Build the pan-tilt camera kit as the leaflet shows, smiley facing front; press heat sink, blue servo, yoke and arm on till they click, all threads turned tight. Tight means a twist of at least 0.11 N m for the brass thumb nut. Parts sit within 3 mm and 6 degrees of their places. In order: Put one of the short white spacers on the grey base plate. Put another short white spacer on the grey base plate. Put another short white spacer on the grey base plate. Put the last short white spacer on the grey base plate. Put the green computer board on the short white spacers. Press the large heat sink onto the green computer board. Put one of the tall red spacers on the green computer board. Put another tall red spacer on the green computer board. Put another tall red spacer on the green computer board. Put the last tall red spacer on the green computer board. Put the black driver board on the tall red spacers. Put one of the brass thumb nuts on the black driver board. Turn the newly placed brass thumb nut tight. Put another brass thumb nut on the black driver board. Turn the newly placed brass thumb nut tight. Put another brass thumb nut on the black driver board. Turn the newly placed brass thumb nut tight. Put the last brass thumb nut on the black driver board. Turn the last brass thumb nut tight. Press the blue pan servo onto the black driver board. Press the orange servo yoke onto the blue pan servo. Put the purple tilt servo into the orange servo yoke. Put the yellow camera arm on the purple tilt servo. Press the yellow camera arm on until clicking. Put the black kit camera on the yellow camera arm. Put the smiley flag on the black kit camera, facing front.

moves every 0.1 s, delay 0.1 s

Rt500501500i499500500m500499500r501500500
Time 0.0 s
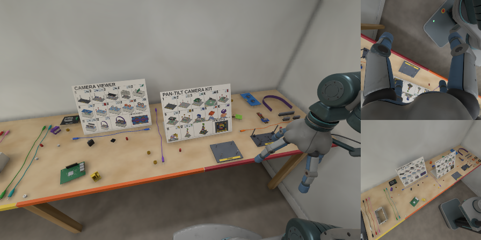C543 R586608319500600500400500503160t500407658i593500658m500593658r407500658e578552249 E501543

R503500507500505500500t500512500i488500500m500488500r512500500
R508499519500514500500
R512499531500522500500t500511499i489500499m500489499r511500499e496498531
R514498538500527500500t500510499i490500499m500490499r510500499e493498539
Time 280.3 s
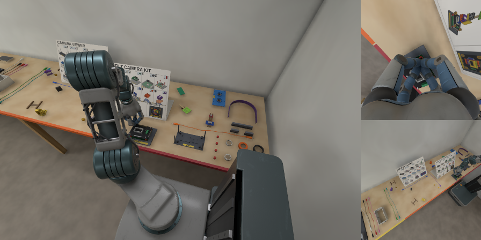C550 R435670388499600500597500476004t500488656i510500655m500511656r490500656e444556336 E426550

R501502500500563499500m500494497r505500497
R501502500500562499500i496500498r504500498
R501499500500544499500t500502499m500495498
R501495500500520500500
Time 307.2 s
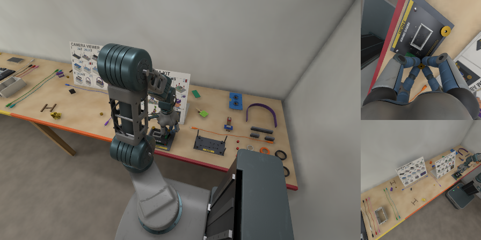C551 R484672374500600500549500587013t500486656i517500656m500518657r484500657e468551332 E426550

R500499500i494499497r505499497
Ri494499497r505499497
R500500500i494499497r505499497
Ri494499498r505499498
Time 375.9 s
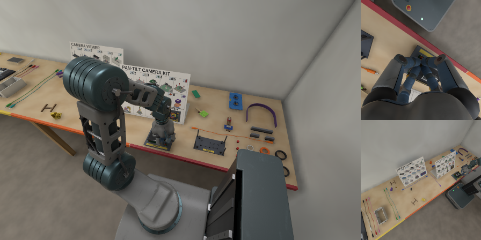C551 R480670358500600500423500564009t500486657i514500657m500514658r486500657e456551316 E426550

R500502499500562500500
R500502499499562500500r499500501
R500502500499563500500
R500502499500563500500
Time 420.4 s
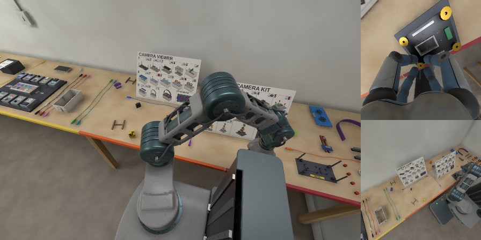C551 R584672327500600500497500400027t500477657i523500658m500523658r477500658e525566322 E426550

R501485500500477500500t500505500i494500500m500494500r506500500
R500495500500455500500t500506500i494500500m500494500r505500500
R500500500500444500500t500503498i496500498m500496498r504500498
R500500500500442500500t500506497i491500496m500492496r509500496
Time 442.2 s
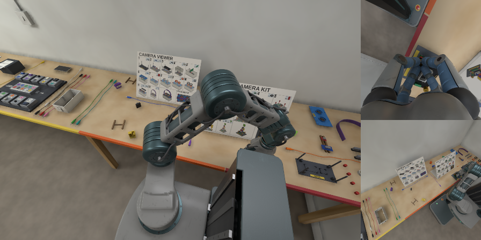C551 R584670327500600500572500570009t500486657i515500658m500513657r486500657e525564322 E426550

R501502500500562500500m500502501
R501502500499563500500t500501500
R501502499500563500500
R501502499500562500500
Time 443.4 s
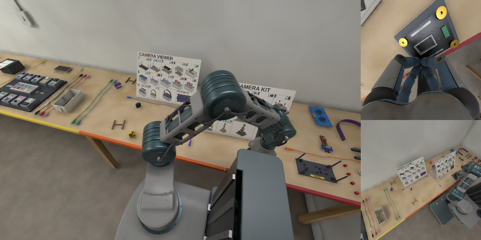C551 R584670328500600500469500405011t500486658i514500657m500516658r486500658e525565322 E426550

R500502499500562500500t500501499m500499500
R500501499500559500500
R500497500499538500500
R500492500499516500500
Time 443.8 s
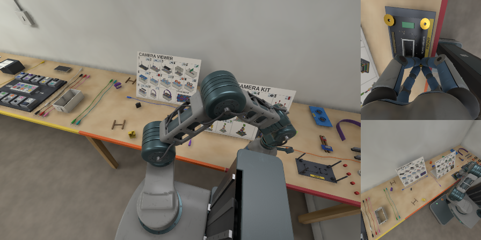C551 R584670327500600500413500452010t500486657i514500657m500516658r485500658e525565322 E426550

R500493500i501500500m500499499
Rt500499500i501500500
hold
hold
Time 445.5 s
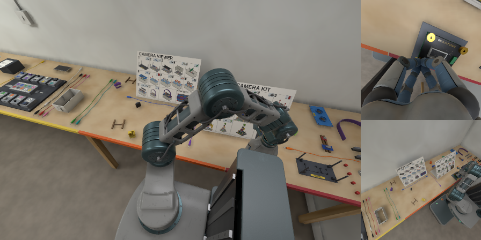C551 R584667327500600500583499445002t500490659i511500659m500511659r489500660e524563322 E426550

R500500500500439501500
R500500500500439501500m500491496
R500500500500440500500
R500500500500440500500t500505497
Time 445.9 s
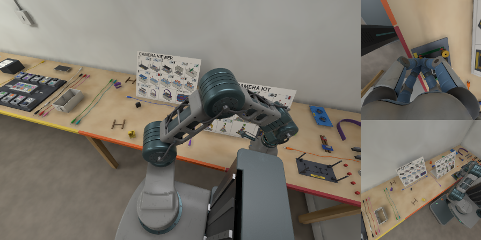C551 R584667327500600500592500539002t500490659i511500659m500511659r489500659e524563322 E426550

R500500500500440500500
R500500500500440500500i493500496m500492496
R500500500500439500500m500492495r508500495
R500500500500439500500
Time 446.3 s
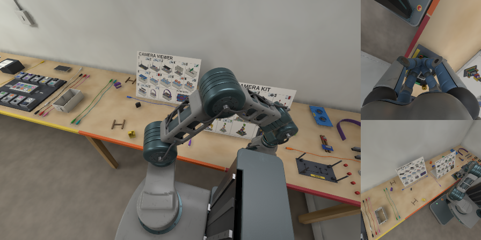C551 R584667327500600500529500596002t500489658i511500659m500511659r489500659e524563322 E426550

R500500500500440500500t500505497
R500500500500440500500r508500496
R500500500500439500500m500493496
R500500500500439500500
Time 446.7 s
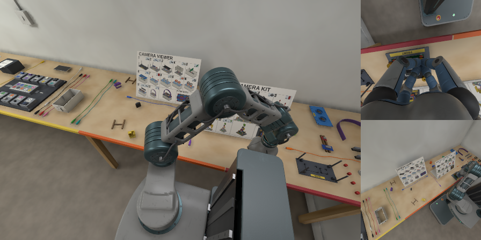C551 R584667327500600500445500584002t500489658i511500659m500511659r489500659e525562322 E426550

R500500500500440500500t500504497
R500501500500444500500i494500496
R500507500500464500500t500504498
R500513500500486500500r507500496
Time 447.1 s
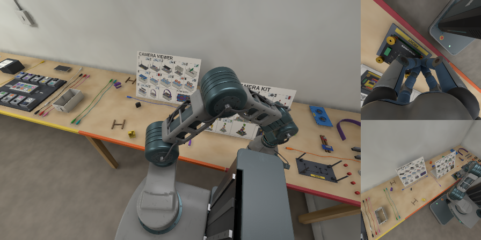C551 R584669327500600500403500525003t500489657i511500658m500511658r489500659e525563322 E426550

R499510500i494500497
R499509500
Rm500494497
Rt500509495i487500493m500486493r514500493
Rt500520488i471500481m500471481r530500480
R499508500500505500500t500529480i459500467m500458467r542500466
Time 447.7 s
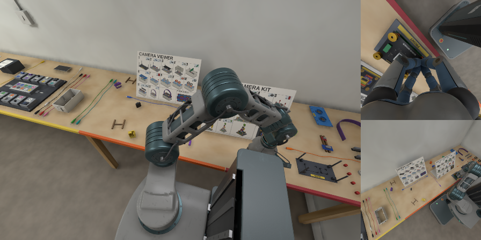C550 R585669328500600500403500523002t500489658i511500658m500511657r490500658e526563322 E426550

R500508500500513500500t500529479i458500465m500457465r543500464
R500508499499523500500r543500464
R500508499499534500500
R500508499500542500500
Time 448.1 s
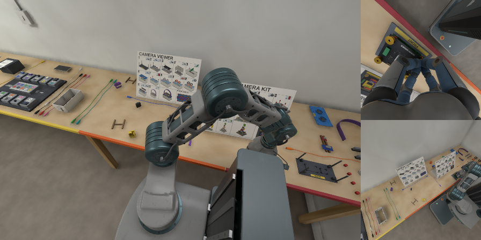C550 R585669328500600500408500539000t500491657i509500657m500509657r491500657e526563322 E426550

R500508499500548501500t500529480
R500508500500551501500i458500465m500457465r543500464
R500508500499552501500
R500508500499551500500
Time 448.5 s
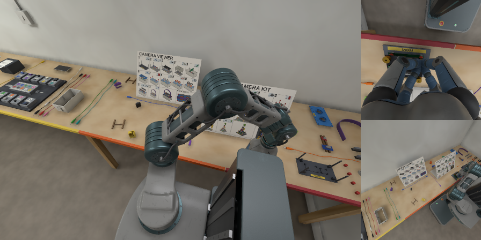C550 R584669328500600501458499591000t500491657i509500657m500509658r491500658e526563322 E426550

R501509500499551500500m500457464
R501509500500552501500
R501509500500552501500
R501509500500551501500
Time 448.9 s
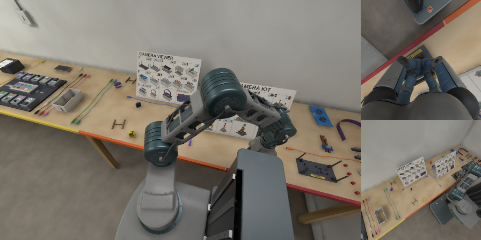C550 R585669328500600500520500598000t500491657i509500658m500509658r491500658e526563322 E426550

R501509500499551500500
R501509500499552501500
R501509500500552501500
R501509500500551500500
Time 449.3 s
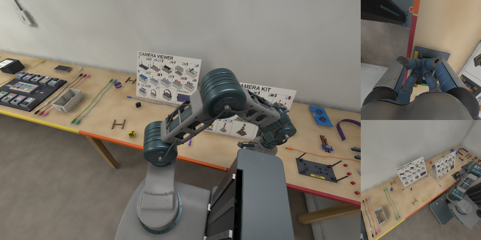C550 R585669328500600500580500560000t500491657i509500658m500509658r491500658e525563323 E426550

R501509500500551500500
R501508500500552500500
R501508500500552501500
R501508500500552501500
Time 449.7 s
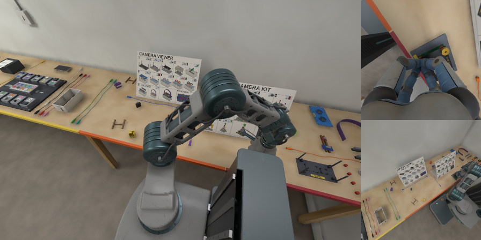C550 R584669328501600500599499483000t500491657i509500658m500509658r491500658e525564323 E426550

R501508499500551500500
R501508499500551500500
R501508499500552500500
R501508499500552500500
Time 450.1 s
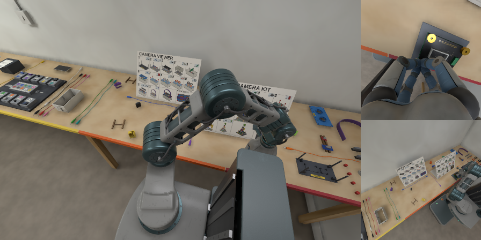C550 R584669328500600500563500422000t500491657i509500658m500509658r491500658e525564323 E426550

R501508499500552500500
R501508499500552500500
R501508499500552500500
R501508499500551500500
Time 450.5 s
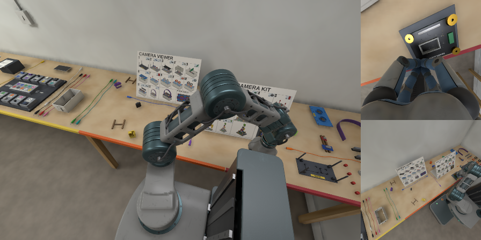C550 R584669328500600500504500400000t500491657i509500658m500509658r491500658e525564323 E426550

R501508499500551499500
R501508499500552499500
R501508499500552500500
R501508499500541500500
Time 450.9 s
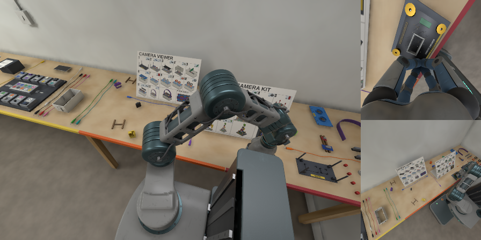C550 R585669328500600500431500428000t500491657i509500658m500509658r491500658e525564322 E426550

R501508500499522500500
hold
R501500500500498500500
hold
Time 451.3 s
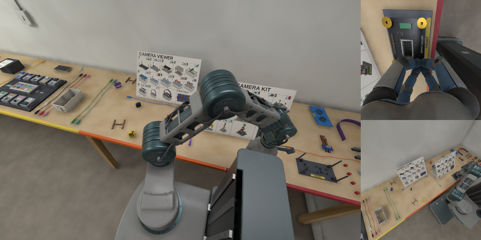C550 R584669328500600500414500448000t500491657i509500658m500509658r491500658e525564322 E426550

Rr544500463
hold
hold
R501498500t500528480i460500466m500459466r542500465
R501495500t500513490i477500482m500477481r524500481
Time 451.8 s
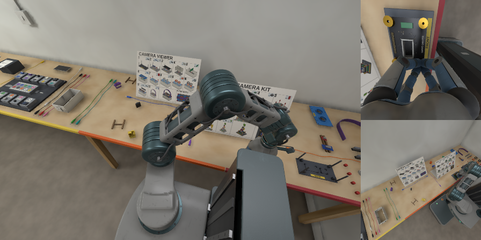C551 R584669328499600500416500446000t500491657i509500658m500509658r491500658e525564322 E426550

R501491500t500488498i508500496m500508496r493500496
R501488500t500475501i526500500m500526500r474500499
R500485500t500476502i526500501m500526501r474500501
R500481500t500483502m500520502
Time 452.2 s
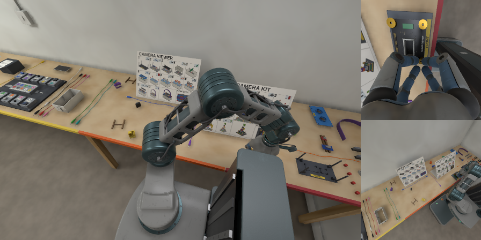C551 R584664328500600500415500447038t500471657i527500657m500527657r473500657e522562322 E426550

R499486500
hold
hold
hold
hold
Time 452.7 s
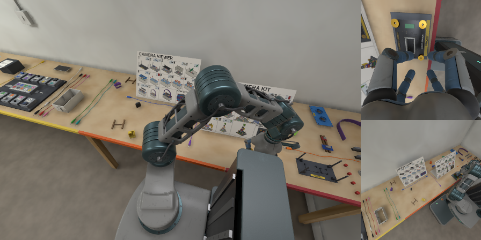C551 R584661328500600500415500447053t500464658i536500657m500536658r464500658e521561322 E426550

R500487500t500491500i508500500m500509500r491500500
R500474501500499500500
R498465504500493500500i507500500m500507500
R496463508500487500500
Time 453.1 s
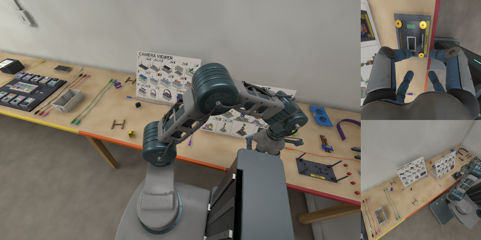C551 R584652328500600500417500444069t500456658i543500657m500544658r456500658e518558322 E426550

R495464512500479500500
R493468514500474501500
R492471516500471501500
R491472517500470500500
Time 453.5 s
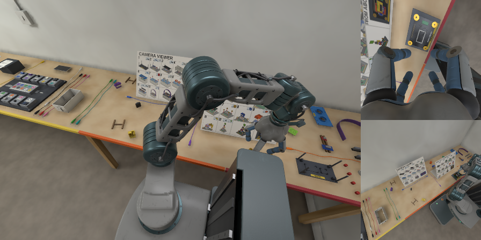C551 R581638334500600500442500419070t500455658i544500657m500544658r455500658e512555323 E426550

R491473519500470500500
R490473520500471500500
R491474520500471500500
R490474520500470501500
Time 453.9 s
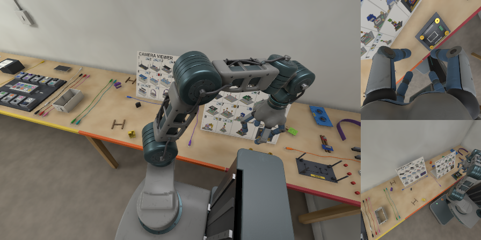C551 R577626342500600500482500402070t500455658i544500657m500544658r455500658e507553325 E426550

R490475521500470501500
R491476523501471500500
R490479525501471500500
R490481526500470500500
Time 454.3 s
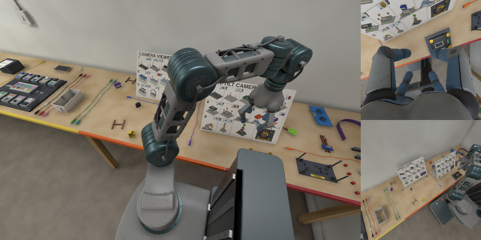C551 R574617350500600501520501402070t500455658i544500657m500544658r455500658e506553326 E426550

R491484528500470500500
R491487530500471500500
R492491531500471500500e510499504
R492494532500471500500e515496501
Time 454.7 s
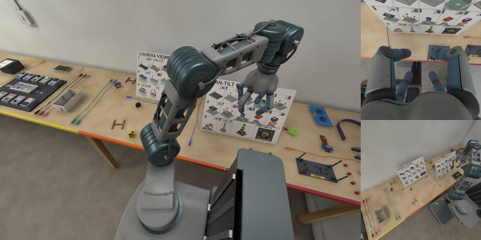C551 R570610364500600500563500423070t500455658i544500657m500544658r455500658e507553330 E426550

R493497531500472500500e517495499
R492500530500473501500e519495497
R493502525501477500500e519496495
R495502519501482500500e518497493
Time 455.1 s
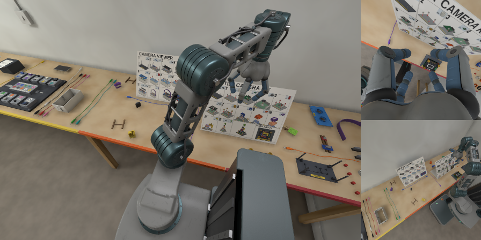C551 R567608377500600499588500453070t500455658i544500657m500544658r455500658e514552330 E426550

R496502516501485500500e520498491
R496502516501486500500e521499490
R497502517501485500500e514500495
R495501519500483500500e507502505
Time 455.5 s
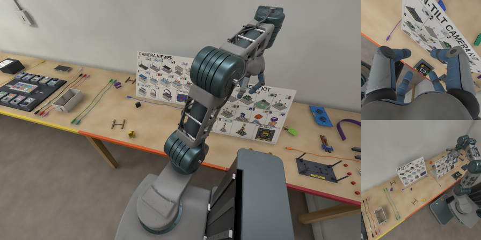C551 R565607383500600500595500470070t500455658i544500657m500544658r455500658e520552328 E426550

R492501522500481500500e504505512
R493499526500478500500e505508517
R493498529501474501500e506511522
R492497533501471500500
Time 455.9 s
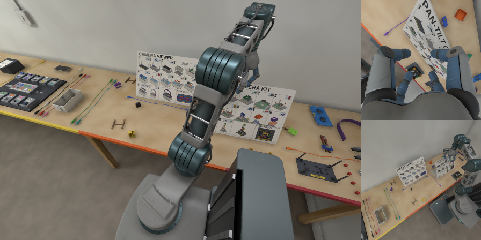C551 R563607393500600500600500500070t500455658i544500657m500544658r455500658e524554333 E426550

R491498535500470500500
R493498531500473500500
R493499527500476500500
R495499518500484500500
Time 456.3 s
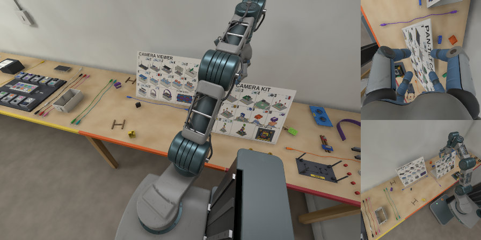C551 R559606408500600500590500543070t500455658i544500657m500544658r455500658e527563347 E426550

R498499508500493500500
hold
hold
hold
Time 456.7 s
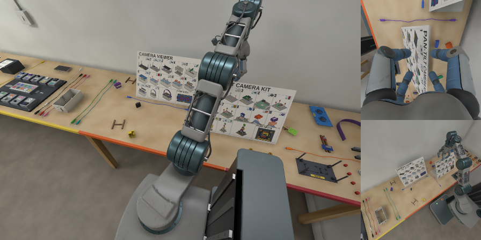C551 R559606410500600500587500549070t500455658i544500657m500544658r455500658e527565350 E426550

hold
R499500500
B500500499
B500500498
B501500497
R500500501500499500500 B501500497
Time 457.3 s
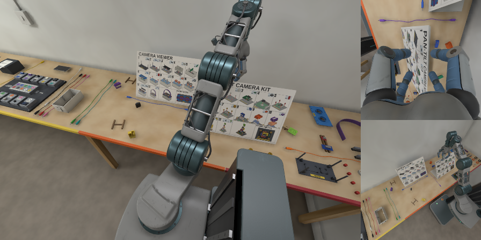C551 R559606410500600500587500549070t500455658i544500657m500544658r455500658e527565350 E426550

R499500501 B501500496
R498500501 B501500495
R498500500 B501500494
R496500501501499500500 B501500494
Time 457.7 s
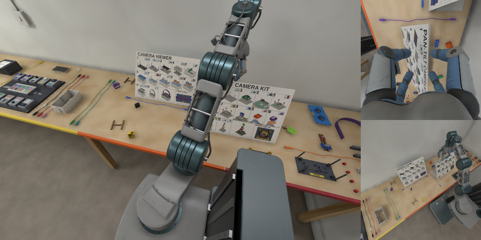C551 R558606410500600500587500549070t500455658i544500657m500544658r455500658e527565350 E426550

R496500502 B501500494
R496499502500499500500 B502500493
R495499503500498500500 B502500492
R494500503 B502500492
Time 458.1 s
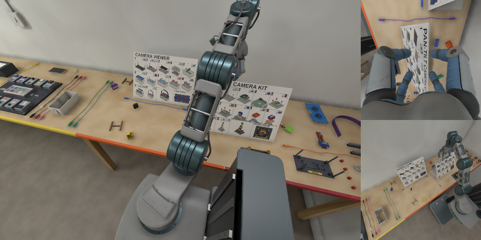C551 R557606411500600501586500551070t500455658i544500657m500544658r455500658e526565350 E426550

R494500502500498500500 B502500492
R494500502 B502500491
R493500503500498500500 B502500490
R493500503500498500500 B502500489
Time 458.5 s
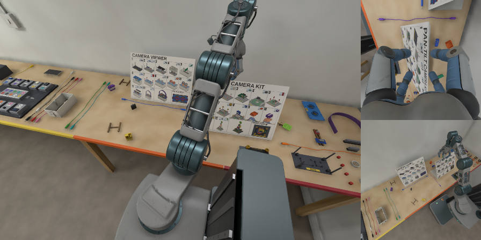C551 R554606412500600500585500553070t500455658i544500657m500544658r455500658e524565351 E426550

R493500503500498500500 B503500488
R493500503500498500500 B503500488
R491500504500498500500 B503500488
R490499504500497500500 B503500487
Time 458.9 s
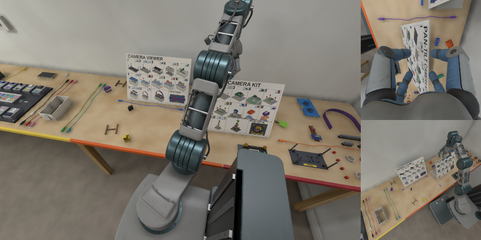C551 R551606414500600500583500555070t500455658i544500657m500544658r455500658e523564351 E426550

R490499504500497500500 B503500486
R490500504500497500500 B503500486
R489500504500497500500 B503500486
R488500504500497500500 B503500485
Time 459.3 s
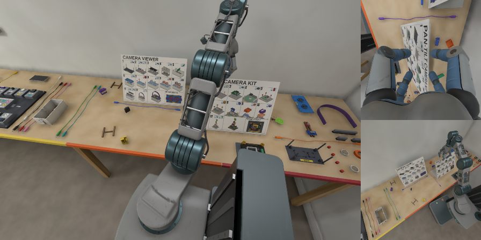C551 R547606415500600500581500559070t500455658i544500657m500544658r455500658e521564352 E426550

R488500504500497500500 B504500484
R489500503500497500500 B504500484
R487500504500497500500 B504500484
R486500504500497500500 B504500483
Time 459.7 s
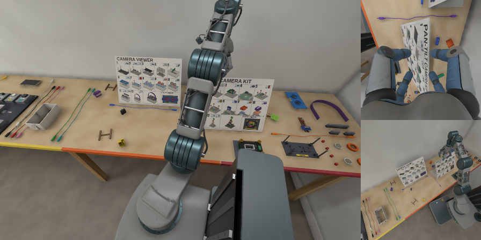C551 R543606417500600500578500562070t500455658i544500657m500544658r455500658e519564353 E426550

R486500504500497500500 B504500482
R487500503500497500500 B504500482
R486500503500496500500 B504500482
R485499504500496500500 B504500481
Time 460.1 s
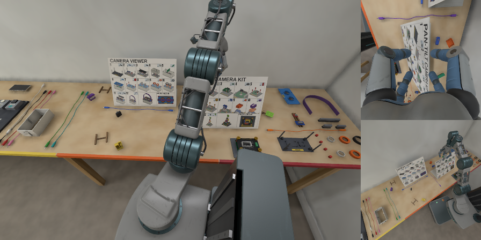C551 R537606418500600500576500565070t500455658i544500657m500544658r455500658e516563353 E426550

R484499504500496500500 B504500480
R485500503500496500500 B505500480
R484500503500496500500 B505500480
R482500503500496500500 B505500479
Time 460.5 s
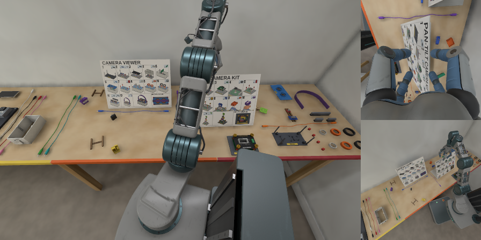C551 R531606420500600500572500570070t500455658i544500657m500544658r455500658e512562354 E426550

R482500503500496500500 B505500479
R483500503500496500500 B505500479
R482500503500495500500 B504500478
R482500502500495500500e494500500 B505500478
